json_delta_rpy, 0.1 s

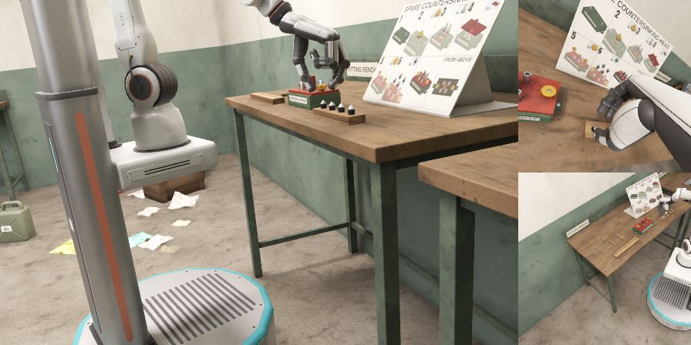R 401 -333 945, 4 -2 -100, 77 -64 4, 32, tips 21 40 176, 34 93 178, 9 93 178, -14 57 94, -31 55 85. Base. Camera -375 -1227 1058, 50 82 -28, 83 -55 -11

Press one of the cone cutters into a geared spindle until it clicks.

{"arm": {"position": {"x": -1.1, "y": -1.5, "z": -3.8}, "grip": 0.23}}
